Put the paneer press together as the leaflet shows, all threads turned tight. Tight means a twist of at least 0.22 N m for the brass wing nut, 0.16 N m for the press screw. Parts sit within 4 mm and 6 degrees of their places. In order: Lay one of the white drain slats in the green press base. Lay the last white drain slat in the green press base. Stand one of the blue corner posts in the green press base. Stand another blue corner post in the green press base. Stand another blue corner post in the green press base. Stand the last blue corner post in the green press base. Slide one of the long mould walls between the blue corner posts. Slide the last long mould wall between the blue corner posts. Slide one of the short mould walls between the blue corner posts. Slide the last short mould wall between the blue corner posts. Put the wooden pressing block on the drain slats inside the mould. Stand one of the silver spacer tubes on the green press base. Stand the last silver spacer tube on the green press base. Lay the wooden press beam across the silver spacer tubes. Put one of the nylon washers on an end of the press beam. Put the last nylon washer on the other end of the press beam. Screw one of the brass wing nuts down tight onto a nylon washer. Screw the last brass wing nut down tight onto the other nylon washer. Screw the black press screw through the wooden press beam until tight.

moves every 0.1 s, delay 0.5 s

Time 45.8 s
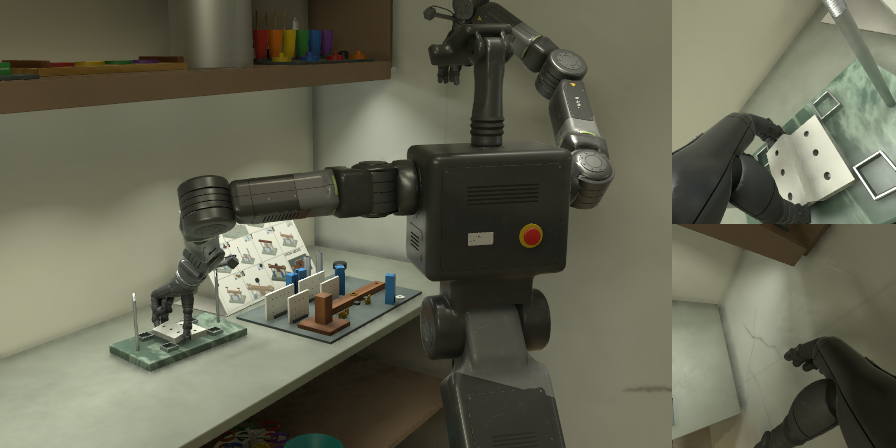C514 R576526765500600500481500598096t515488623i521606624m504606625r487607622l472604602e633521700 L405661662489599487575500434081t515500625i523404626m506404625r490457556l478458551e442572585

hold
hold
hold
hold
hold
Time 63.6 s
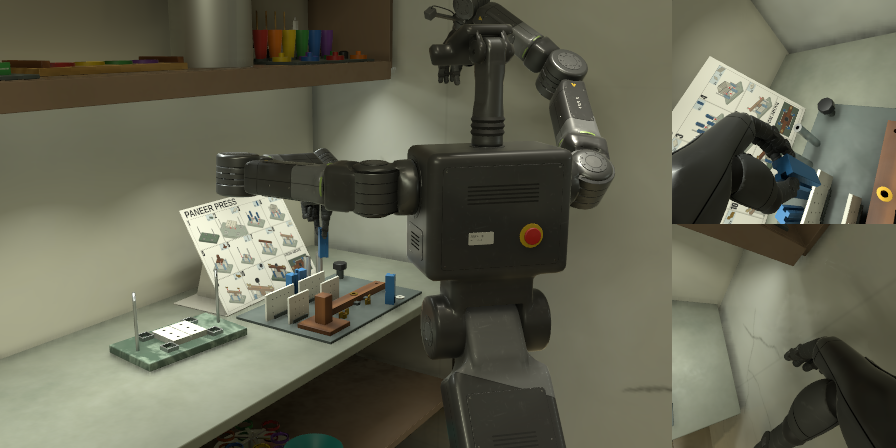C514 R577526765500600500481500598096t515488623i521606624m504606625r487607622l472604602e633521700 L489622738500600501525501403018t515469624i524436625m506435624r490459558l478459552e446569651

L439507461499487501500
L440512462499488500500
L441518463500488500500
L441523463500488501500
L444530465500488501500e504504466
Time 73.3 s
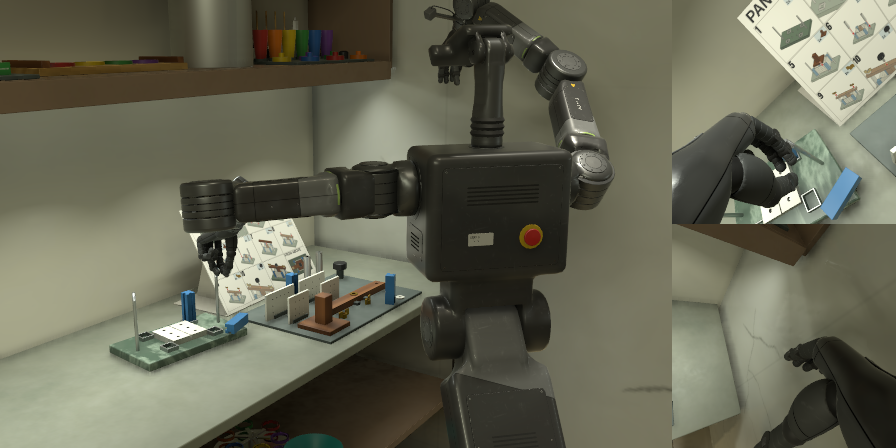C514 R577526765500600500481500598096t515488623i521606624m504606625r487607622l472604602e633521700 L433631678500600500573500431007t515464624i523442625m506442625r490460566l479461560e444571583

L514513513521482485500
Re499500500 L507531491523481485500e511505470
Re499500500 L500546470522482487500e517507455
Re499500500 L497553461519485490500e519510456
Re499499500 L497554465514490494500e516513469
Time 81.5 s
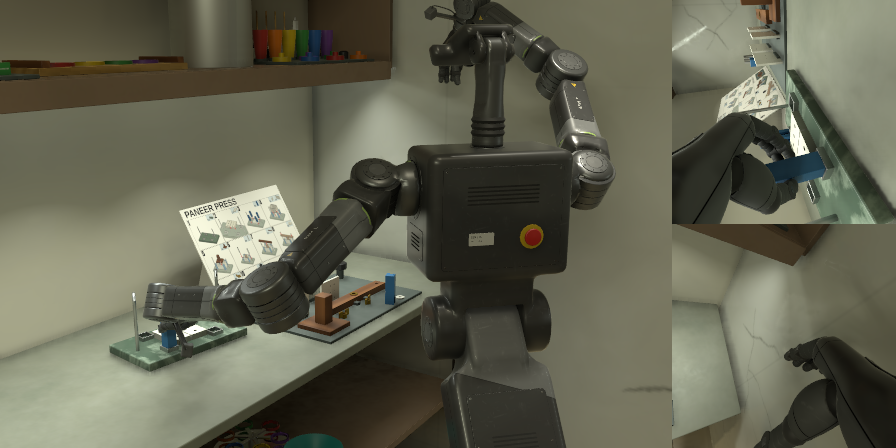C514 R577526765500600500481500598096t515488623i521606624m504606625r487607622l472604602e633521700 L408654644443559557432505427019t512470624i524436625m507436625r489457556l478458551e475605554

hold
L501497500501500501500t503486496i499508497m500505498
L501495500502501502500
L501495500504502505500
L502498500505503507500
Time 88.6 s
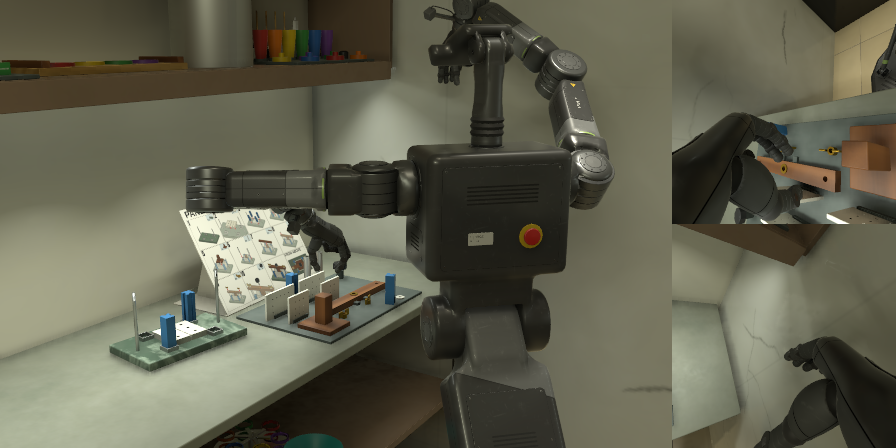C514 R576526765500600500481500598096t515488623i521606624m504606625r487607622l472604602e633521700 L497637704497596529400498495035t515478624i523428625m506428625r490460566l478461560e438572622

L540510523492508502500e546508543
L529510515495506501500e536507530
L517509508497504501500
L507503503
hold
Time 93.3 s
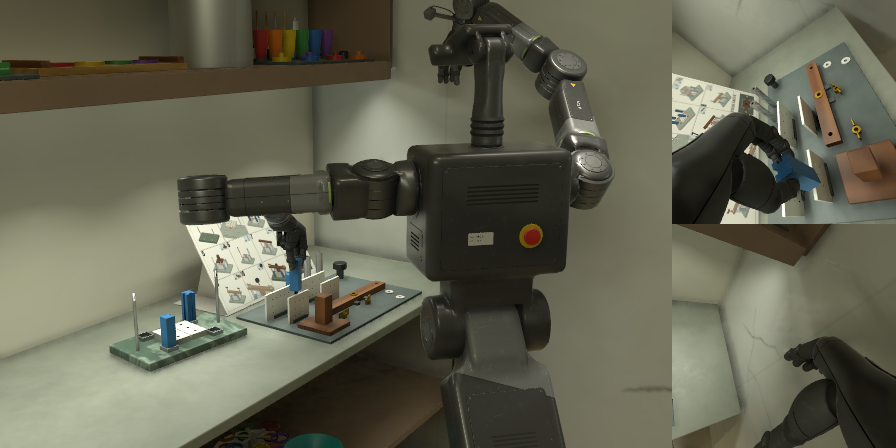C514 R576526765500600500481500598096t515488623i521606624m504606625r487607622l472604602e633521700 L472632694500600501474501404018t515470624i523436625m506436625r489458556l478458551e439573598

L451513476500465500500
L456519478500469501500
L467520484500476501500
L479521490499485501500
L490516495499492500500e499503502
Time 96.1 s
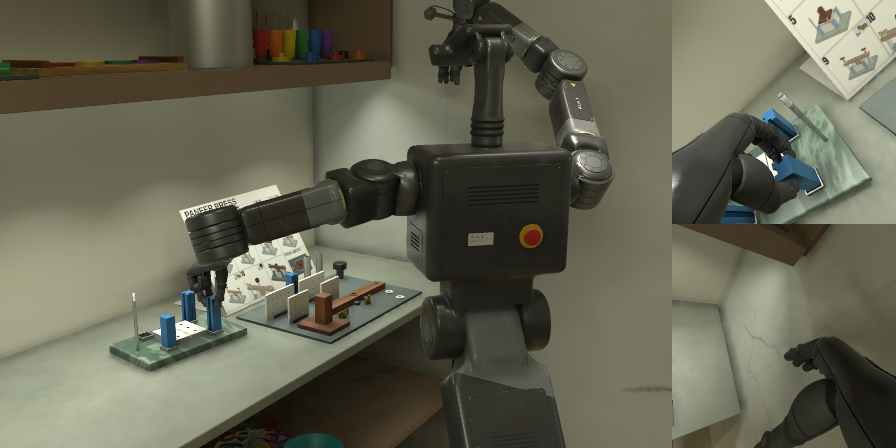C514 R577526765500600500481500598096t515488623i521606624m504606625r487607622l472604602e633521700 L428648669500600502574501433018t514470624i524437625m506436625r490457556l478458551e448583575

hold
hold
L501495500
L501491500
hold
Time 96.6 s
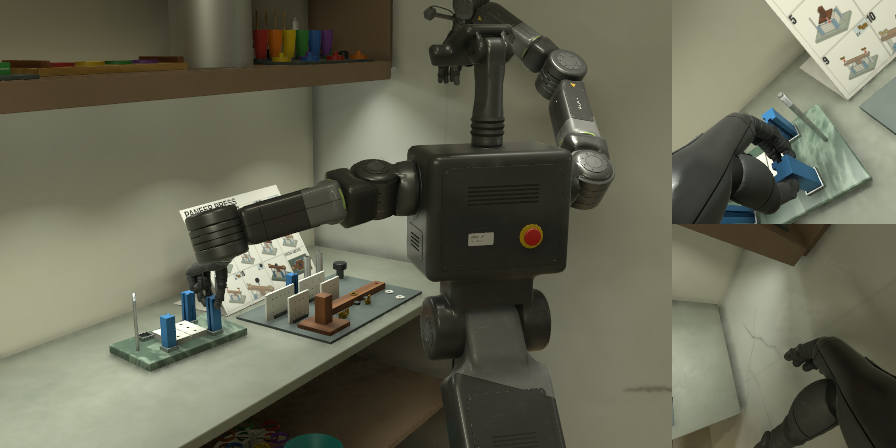C514 R576526765500600500481500598096t515488623i521606624m504606625r487607622l472604602e633521700 L428648669500600501574501433018t514470624i524437625m506436625r490457556l478458551e448583575

L501498500
hold
hold
Lt504479494i498510497
hold
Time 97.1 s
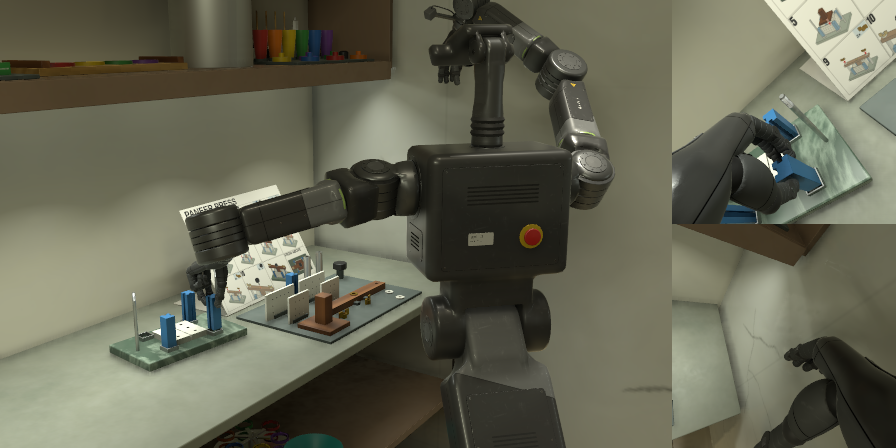C514 R577526765500600500481500598096t515488623i521606624m504606625r487607622l472604602e633521700 L428647669500600501574501433018t514470624i524437625m506436625r490457556l478458551e448582574

hold
L501499500
L500499500500499501500
L500501499
L501503500
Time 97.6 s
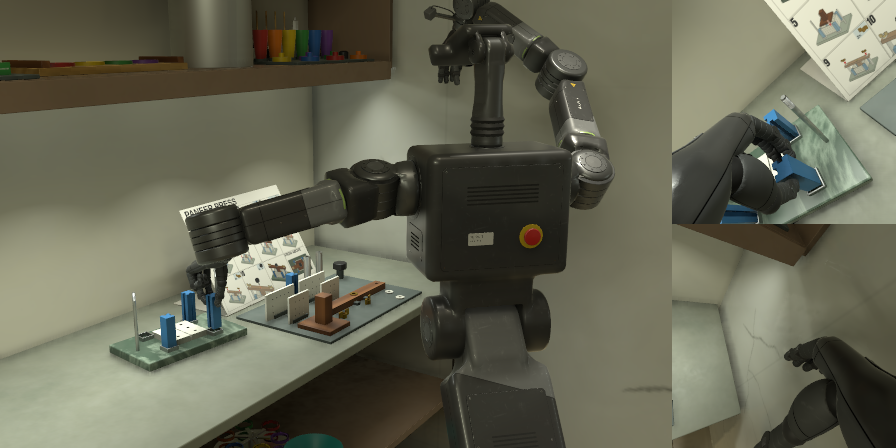C514 R577526765500600500481500598096t515488623i521606624m504606625r487607622l472604602e633521700 L428646669500600501574501433019t514470624i524437625m506437625r490457556l478458551e449582574

L501505500
L501505500
L501505499
L501508499
L500499500
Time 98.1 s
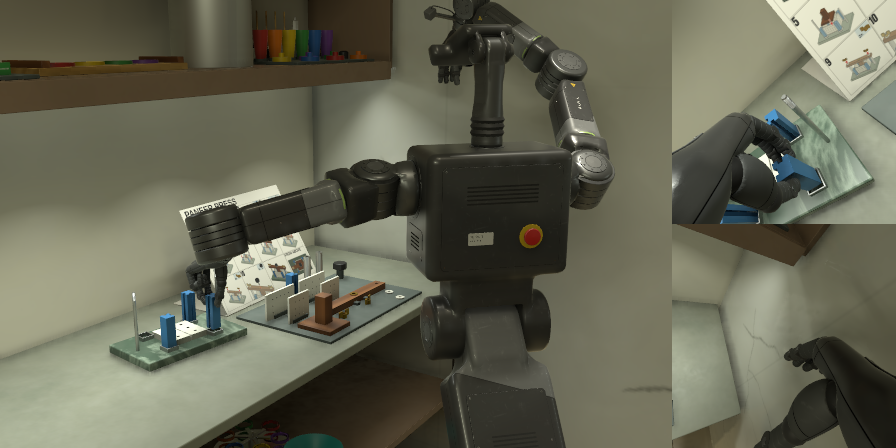C514 R577526765500600500481500598096t515488623i521606624m504606625r487607622l472604602e633521700 L427647669500600501575501434019t515470625i524436625m506437625r490457556l478458551e448582574

L500498500
hold
hold
hold
hold
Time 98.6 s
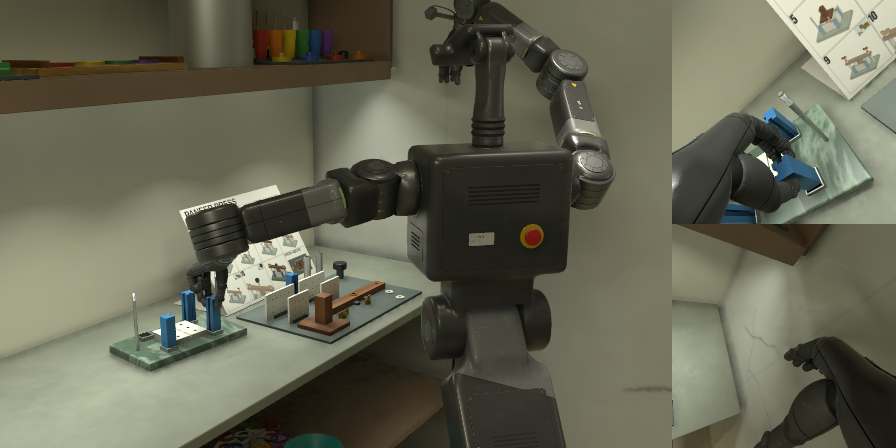C514 R577526765500600500481500598096t515488623i521606624m504606625r487607622l472604602e633521700 L428648669499600502575502434018t515470625i524437625m506437625r490457556l478458551e448582575

Lt502479493m500509496
L501500500
hold
L501501500
hold
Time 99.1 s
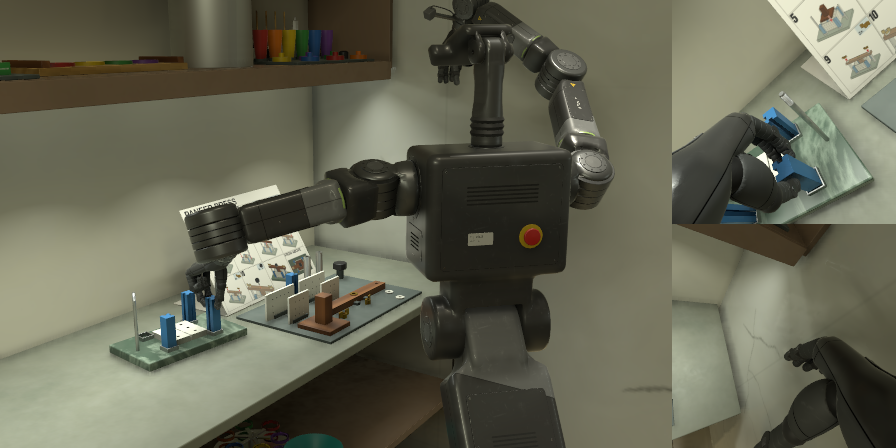C514 R576526765500600500481500598096t515488623i521606624m504606625r487607622l472604602e633521700 L427648669500600501575501434019t515470625i524437625m506437625r490457556l478458551e448582575

L501501500
hold
L501501500
hold
L501501500
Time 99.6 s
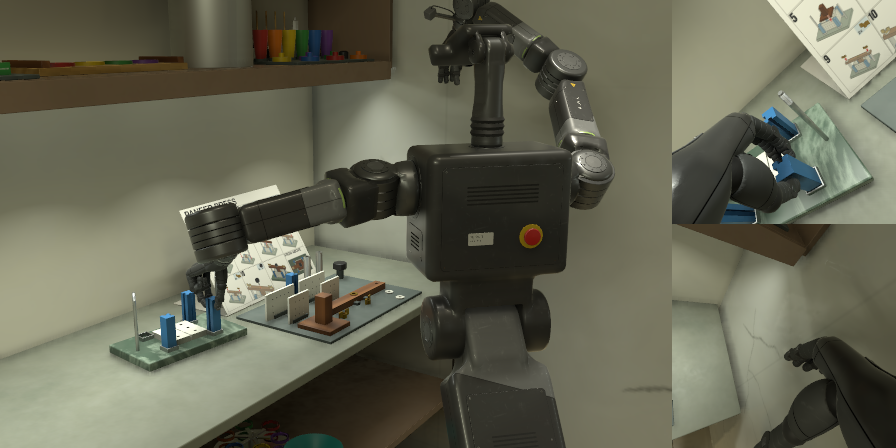C514 R577526765500600500481500598096t515488623i521606624m504606625r487607622l472604602e633521700 L427648669500600501575501434019t515470625i524437625m507437625r490457556l478458551e448582575

L501501500
L501501500
L500501501
hold
L501501500
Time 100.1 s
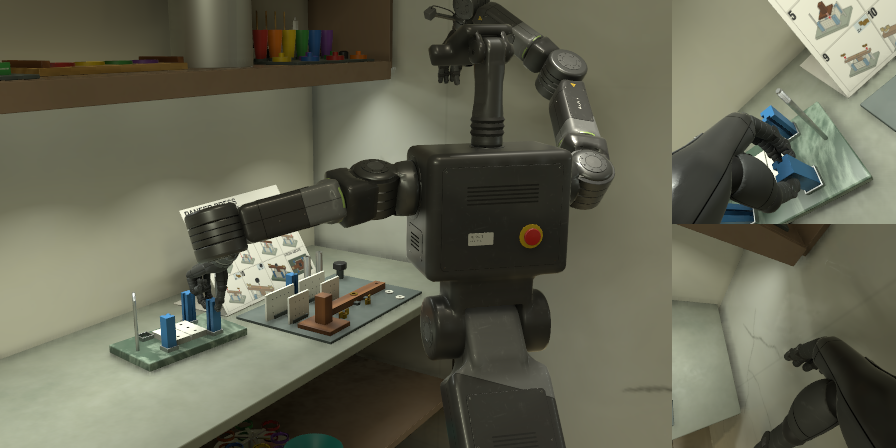C514 R577526765500600500481500598096t515488623i521606624m504606625r487607622l472604602e633521700 L427649669500600501575501434019t515470625i524437625m507437625r490457556l478458551e448582575

hold
hold
hold
L501500500
L500499500
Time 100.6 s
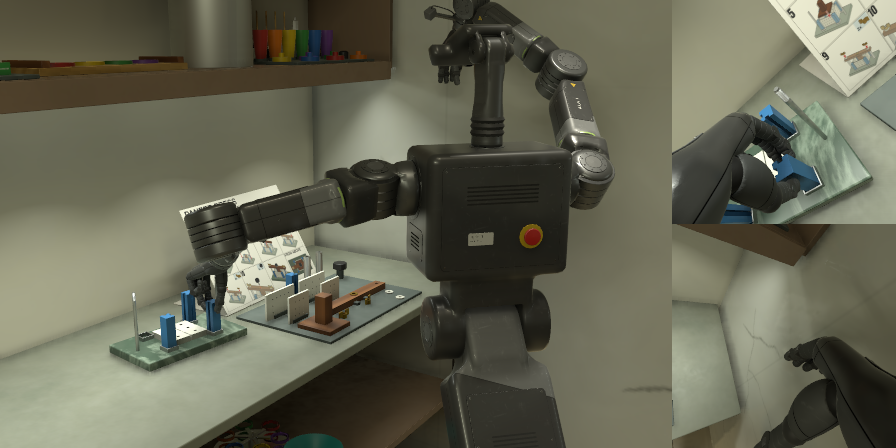C514 R577526765500600500481500598096t515488623i521606624m504606625r487607622l472604602e633521700 L427650669500600501575501434019t515470625i524437625m507437625r490457556l478458551e448582575

hold
L501498500
L502497501
L502498501
L501499501
L501501501
hold
L501501500
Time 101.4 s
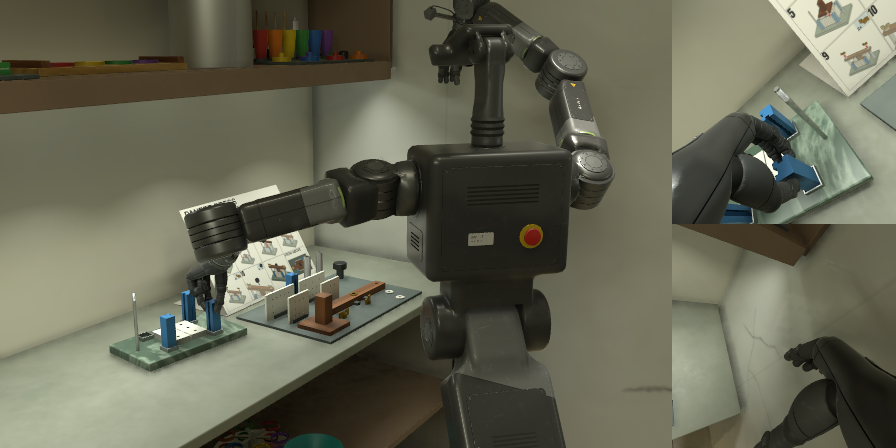C514 R577526765500600500481500598096t515488623i521606624m504606625r487607622l472604602e633521700 L427650669500600501575501434019t515470624i524437625m507437625r490457556l478458551e448582575

hold
L501500500
L502499499
hold
L501498498
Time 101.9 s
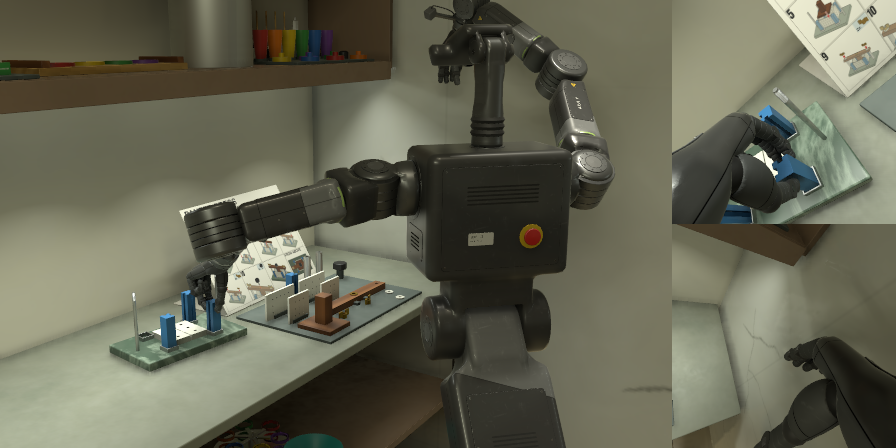C514 R577526765500600500481500598096t515488623i521606624m504606625r487607622l472604602e633521700 L428650669500600501575501434018t515470624i524437625m507437625r490457556l478458551e448581576

L500498498
L500499499
hold
L501500501
L501501500
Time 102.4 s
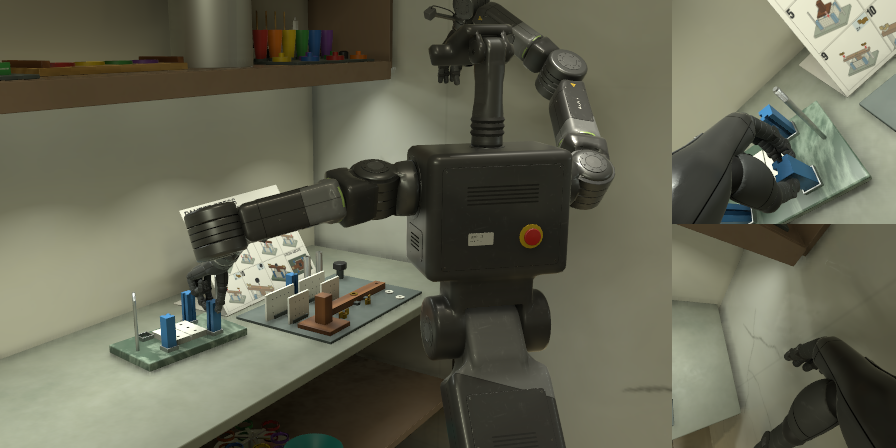C514 R576526765500600500481500598096t515488623i521606624m504606625r487607622l472604602e633521700 L428650669500600501575501434019t515470624i524437625m507436625r490457556l478458551e448582575

L501501500
L501501500
hold
L500500499
L499499499
L499499500
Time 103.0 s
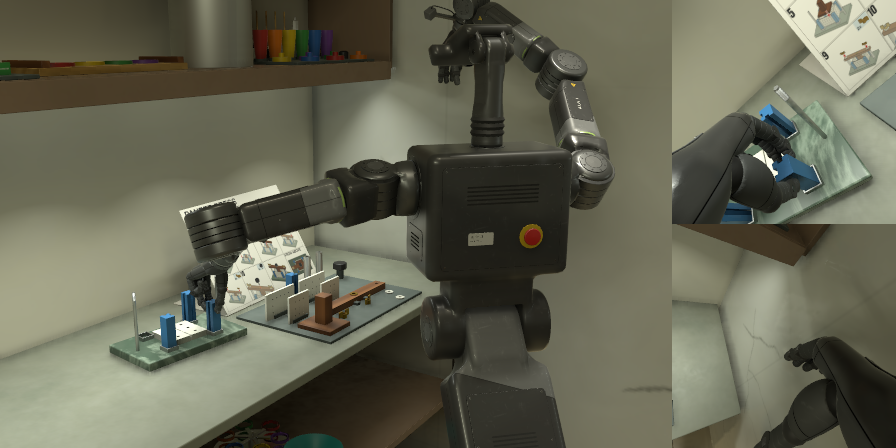C514 R577526765500600500481500598096t515488623i521606624m504606625r487607622l472604602e633521700 L427650669500600501575501434018t515470624i524437625m507436625r490457556l478458551e448582575

L500498502
hold
L500498502
L501497502
hold
L502498502
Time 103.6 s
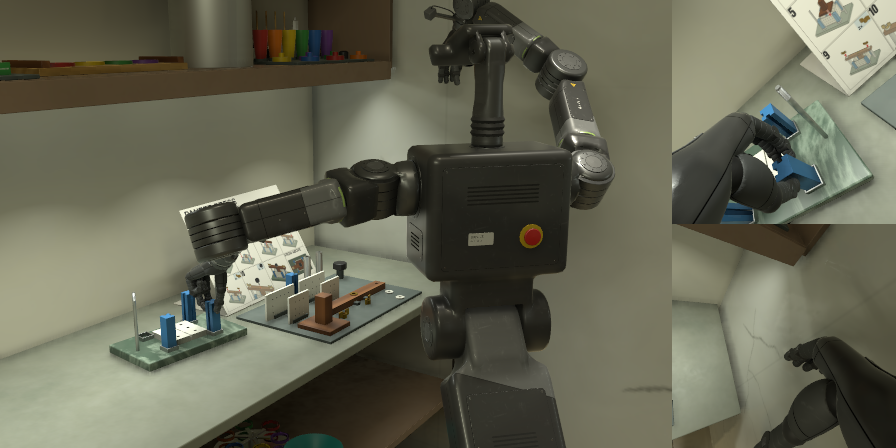C514 R577526765500600500481500598096t515488623i521606624m504606625r487607622l472604602e633521700 L427650669500600501575501434019t515470624i524437625m507437625r490457556l478458551e448581575

L501500501
hold
L500501500t504479493i498511496
L500501501
L501502500
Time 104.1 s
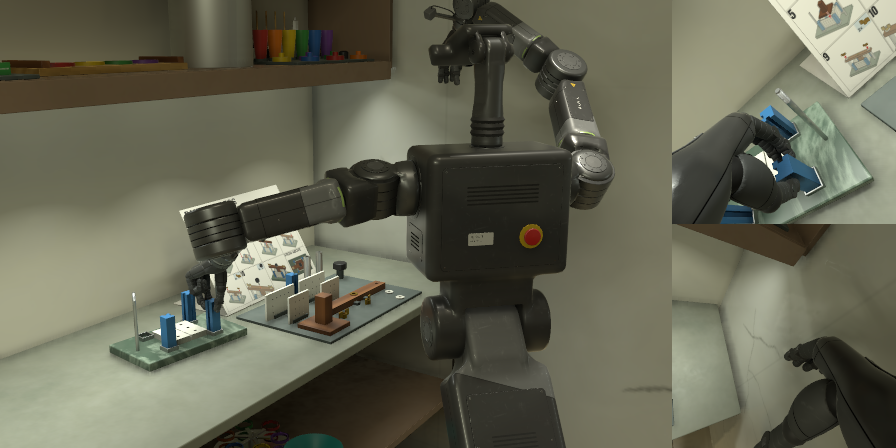C514 R577526765500600500481500598096t515488623i521606624m504606625r487607622l472604602e633521700 L427650669500600501575501434019t515470624i524437625m507436625r490457556l478458551e448581576

hold
hold
hold
L501501500
hold
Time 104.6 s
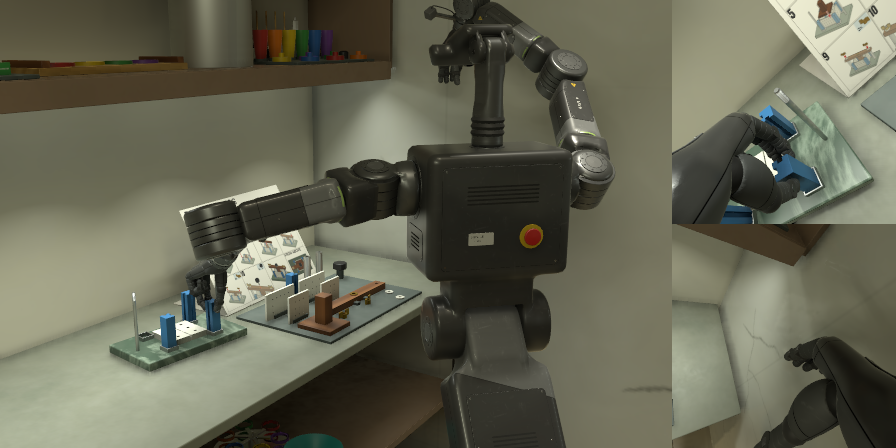C514 R577526765500600500481500598096t515488623i521606624m504606625r487607622l472604602e633521700 L427650669500600501575501434018t515470624i524437625m507437625r490457556l478458551e447581576

L501500500
hold
hold
L501501500
L501500500
L502499501
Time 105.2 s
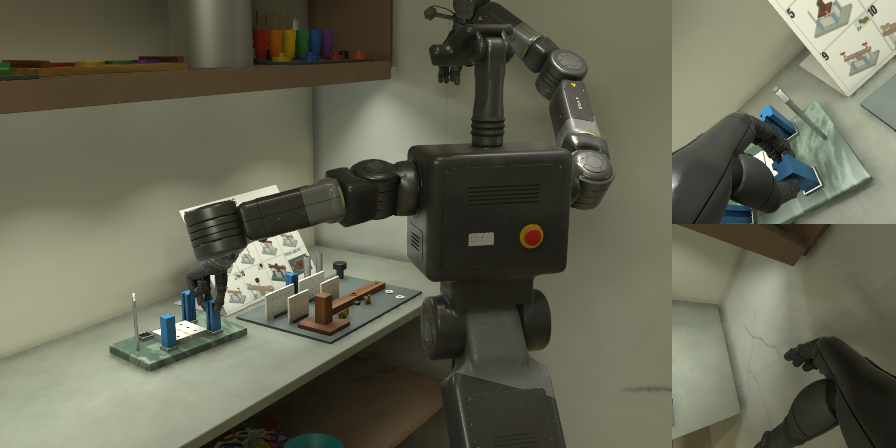C514 R577526765500600500481500598096t515488623i521606624m504606625r487607622l472604602e633521700 L427650669500600501575501434018t515470624i523437625m507437625r490457556l478458551e447581576

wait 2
L501500500
L501501500
hold
L501500501
L502499501
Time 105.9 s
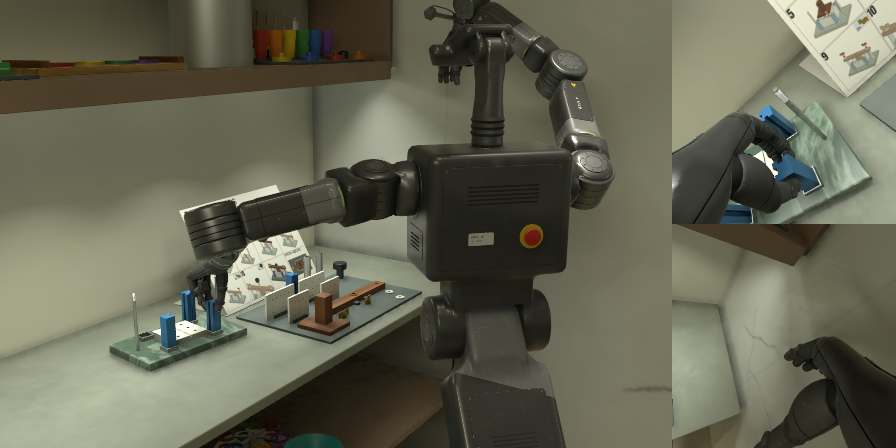C514 R577526765500600500481500598096t515488623i521606624m504606625r487607622l472604602e633521700 L427650669500600501575501434018t515470624i523437625m507437625r490457556l478458551e447581576

hold
L502498499
hold
L502498499
L502497499
hold
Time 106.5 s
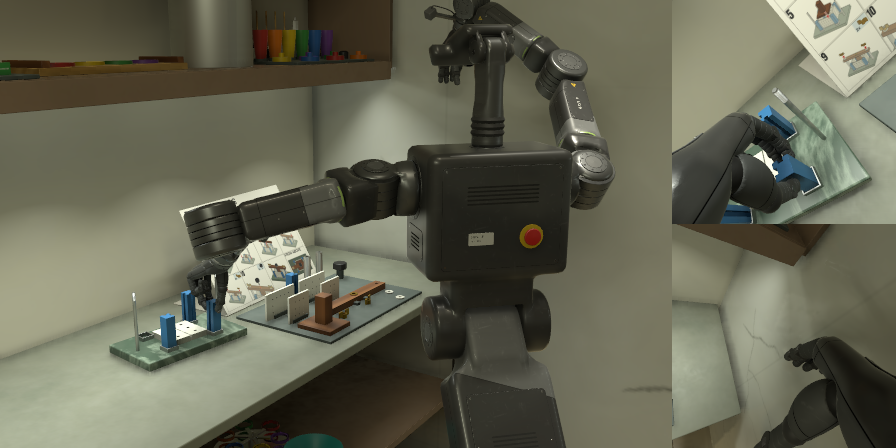C514 R577526765500600500481500598096t515488623i521606624m504606625r487607622l472604602e633521700 L428650669500600501575501434018t515470624i523437625m507437625r490457556l478458551e447581576

L501499499
hold
L501501499
L501501500
L501502500
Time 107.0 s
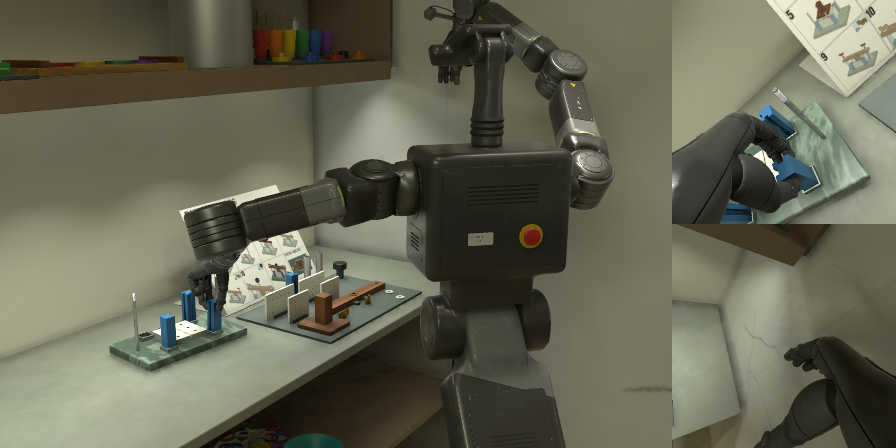C514 R577526765500600500481500598096t515488623i521606624m504606625r487607622l472604602e633521700 L428650669500600501575501434019t515470624i523437625m507437625r490457556l478458551e448581575

hold
hold
L501500499
L500499498
hold
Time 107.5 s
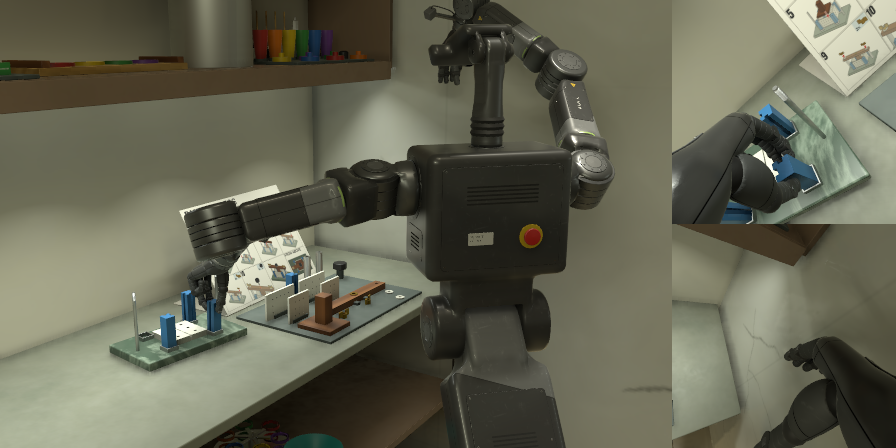C514 R577526765500600500481500598096t515488623i521606624m504606625r487607622l472604602e633521700 L428650669499600501575501434018t515470624i523437625m507437625r490457556l478458551e448581575

L501498500
L500498500
L500498499t502479493m499508497
L500500499
hold
L501501500
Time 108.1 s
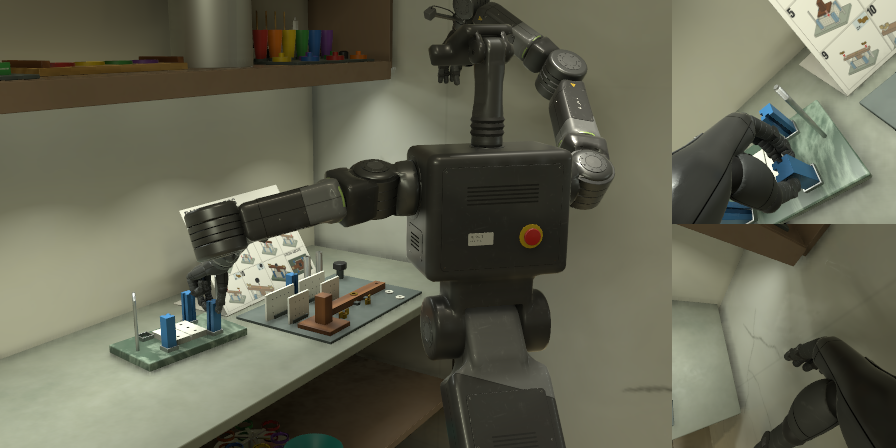C514 R576526765500600500481500598096t515488623i521606624m504606625r487607622l472604602e633521700 L428650668500600501575501434019t516470624i523437625m507437625r490457556l478458551e448581575

hold
hold
hold
L499500499
L499499499
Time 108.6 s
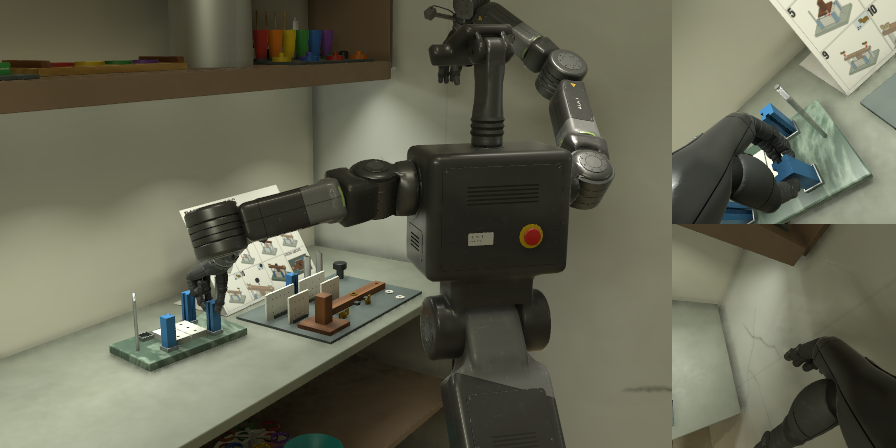C514 R577526765500600500481500598096t515488623i521606624m504606625r487607622l472604602e633521700 L428650668500600502575501434019t515470624i523437625m506437625r490457556l478458551e448581575

hold
L499498501
hold
L500497501
L501497502
hold
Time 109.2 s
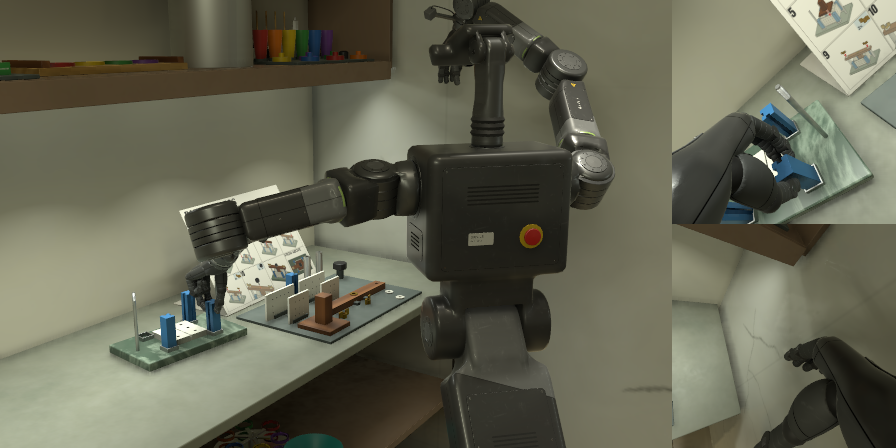C514 R577526765500600500481500598096t515488623i521606624m504606625r487607622l472604602e633521700 L427650668500600502575501434019t515470624i523437625m506437625r490457556l478458551e448581575

L501499502
hold
L501501501
hold
L500501500
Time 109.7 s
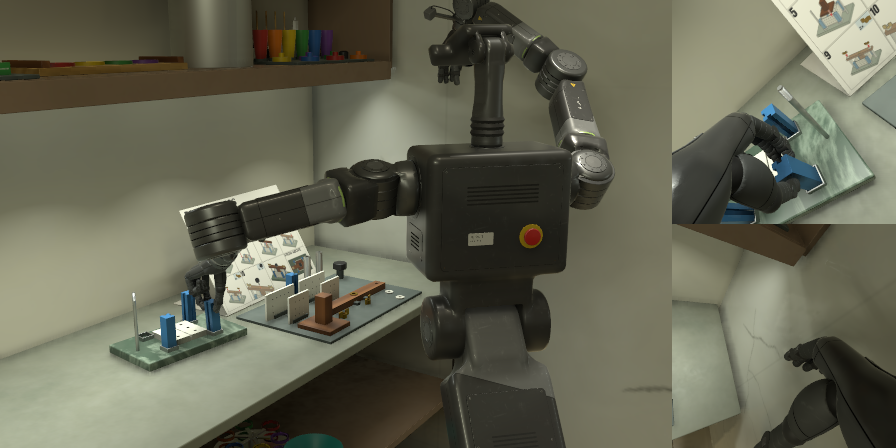C514 R576526765500600500481500598096t515488623i521606624m504606625r487607622l472604602e633521700 L427650668500600501575501434019t515470624i523437625m506436625r490457556l478458551e448581575

L500501500
hold
L501501500
hold
hold
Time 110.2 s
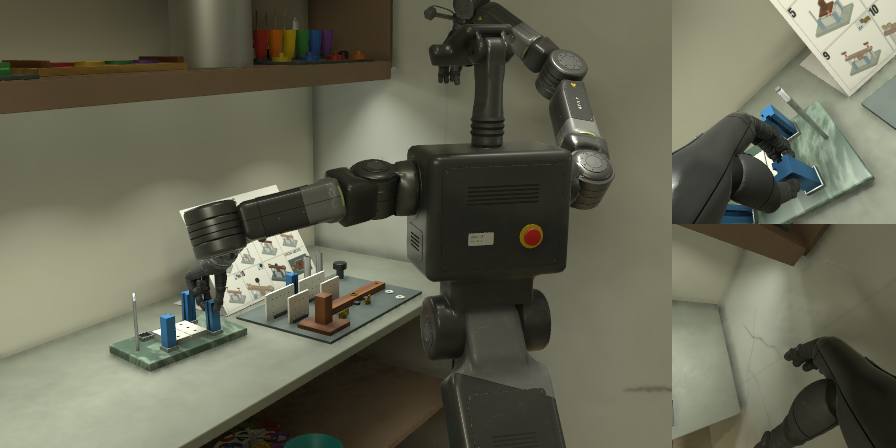C514 R577526765500600500481500598096t515488623i521606624m504606625r487607622l472604602e633521700 L427650669500600501575501434019t515470624i523437625m506436625r490457556l478458551e447581576

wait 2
L501501499
hold
L501500499
hold
L500500500
L499498502
L499499502
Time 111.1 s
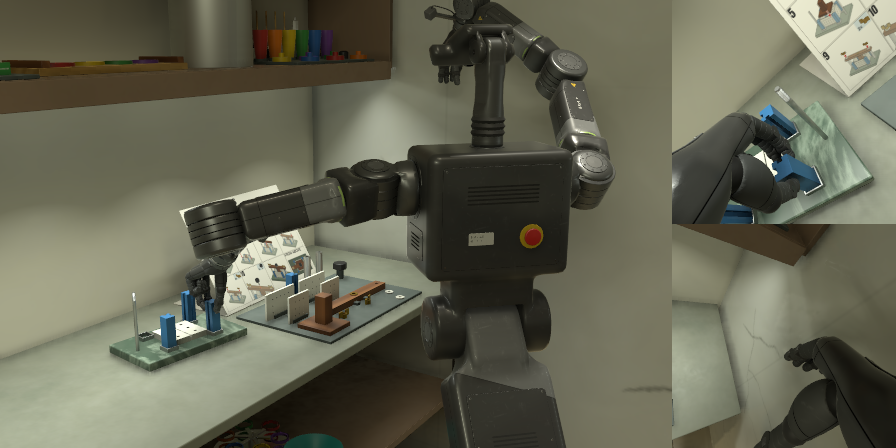C514 R577526765500600500481500598096t515488623i521606624m504606625r487607622l472604602e633521700 L427650669500600501575501434018t515470624i523437625m506436625r490457556l478458551e447581576

L500498502
L502498502
L502498501
L501500500
hold
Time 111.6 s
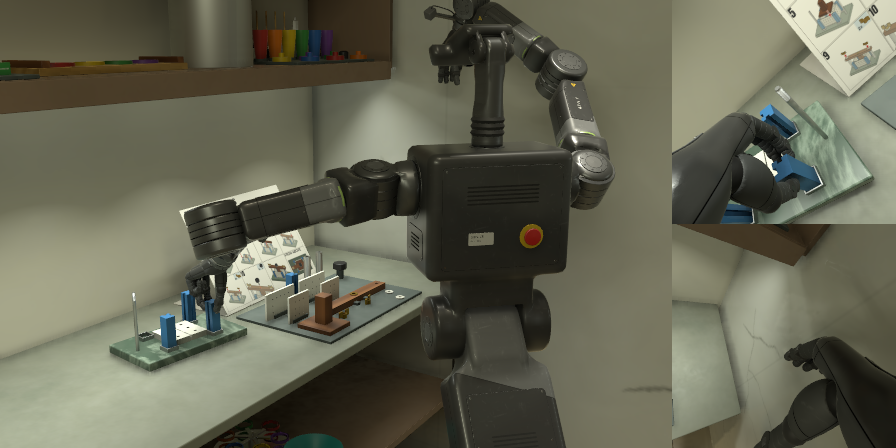C514 R577526765500600500481500598096t515488623i521606624m504606625r487607622l472604602e633521700 L427650669500600501575501434019t515470624i523437625m506436625r490457556l478458551e447581576

L501501500
L501501500
L500501501
L500501502
L501500502
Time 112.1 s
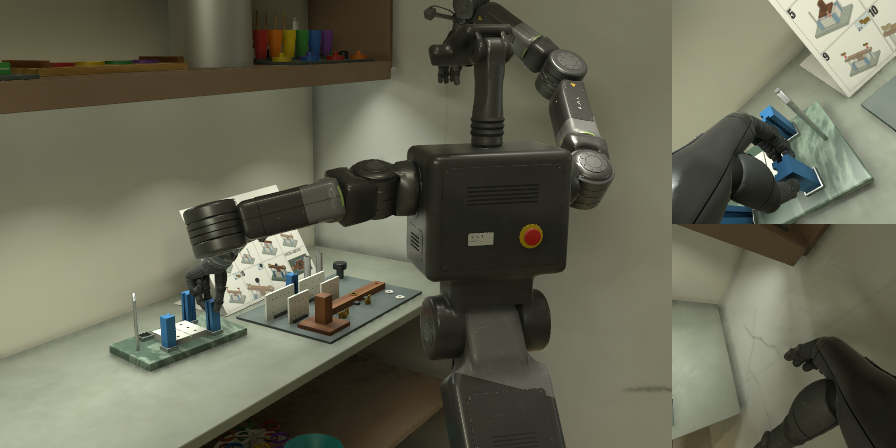C514 R576526765500600500481500598096t515488623i521606624m504606625r487607622l472604602e633521700 L427650669500600501575501434019t514470624i523437625m506436625r490457556l478458551e447580576

L501499500
hold
L501500500
hold
L501501500
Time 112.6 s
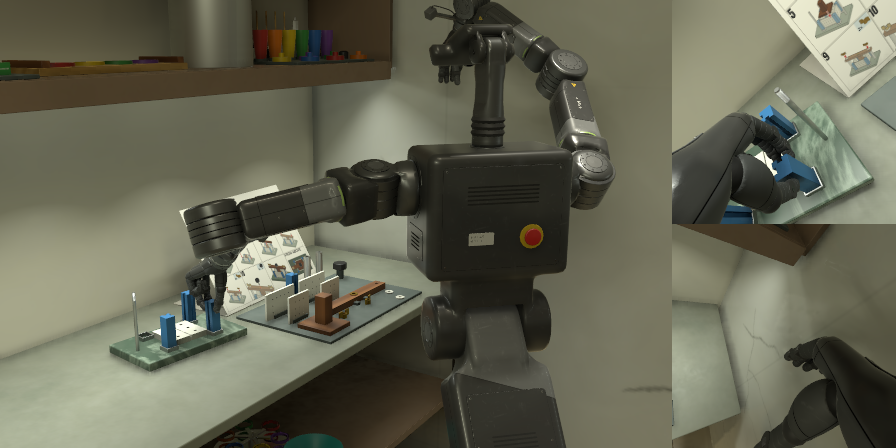C514 R577526765500600500481500598096t515488623i521606624m504606625r487607622l472604602e633521700 L427650669500600501575501434018t514470624i523437625m506436625r490457556l478458551e447580576

L501501501
L502499502
L502499501
hold
L501501500
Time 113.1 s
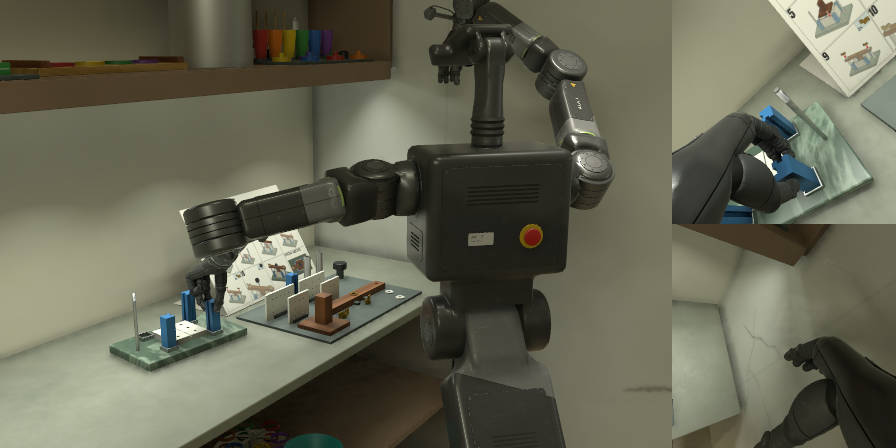C514 R577526765500600500481500598096t515488623i521606624m504606625r487607622l472604602e633521700 L427650669500600501575501434018t514470624i523437625m506436625r490457556l478458551e447580576

L501501500
hold
L501501501
L502500501
L503499502
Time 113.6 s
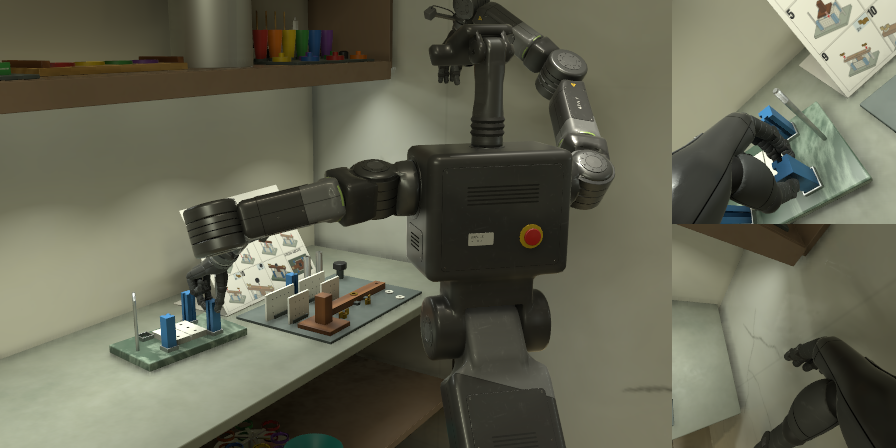C514 R576526765500600500481500598096t515488623i521606624m504606625r487607622l472604602e633521700 L427650669500600501575501434018t514470624i523437625m506436625r490457556l478458551e447580576

hold
L502498500
hold
L502498498
L502497498
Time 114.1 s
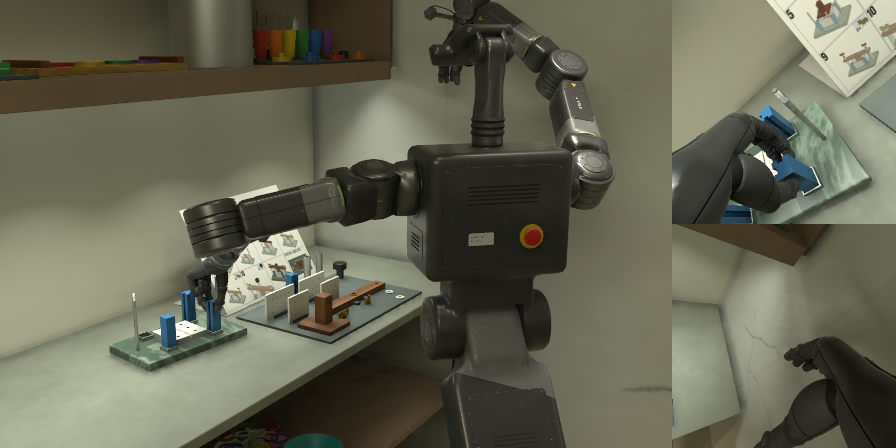C514 R577526765500600500481500598096t515488623i521606624m504606625r487607622l472604602e633521700 L428650669500600501575501434018t514470624i523437625m506436625r490457556l478458551e447580576

L502498499
L502499500
L502501500
hold
L501501500
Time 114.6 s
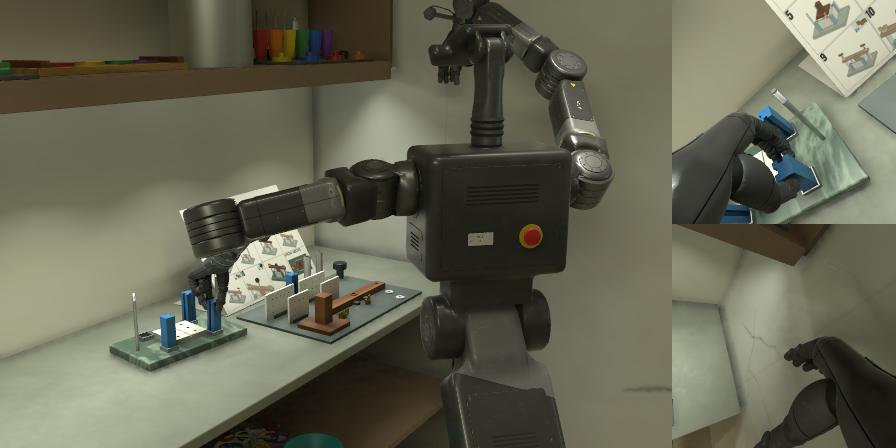C514 R576526765500600500481500598096t515488623i521606624m504606625r487607622l472604602e633521700 L428650669500600501575501434018t514470624i523437625m506436625r490457556l478458551e447580576

L501501500
hold
hold
L501499498
hold
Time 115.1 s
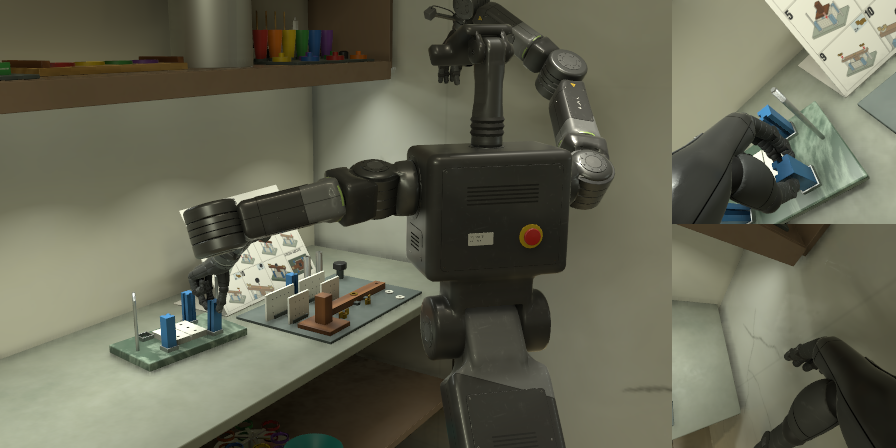C514 R577526765500600500481500598096t515488623i521606624m504606625r487607622l472604602e633521700 L428650669499600501575501434018t514470624i523437625m506436625r490457556l478458551e447580576

L501499498
L501498498
hold
L501499500
hold
L502500500
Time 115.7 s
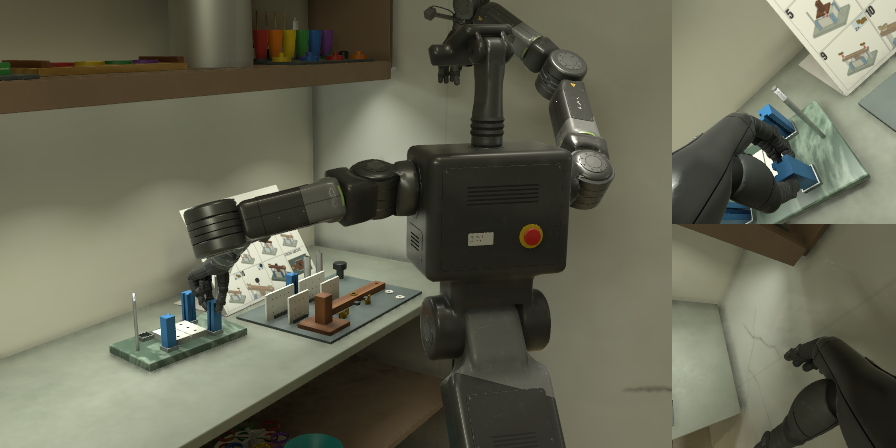C514 R576526765500600500481500598096t515488623i521606624m504606625r487607622l472604602e633521700 L428650669499600501575501434019t514470624i523437625m506436625r490457556l478458551e448580575

L501501499
hold
L501502500
hold
hold
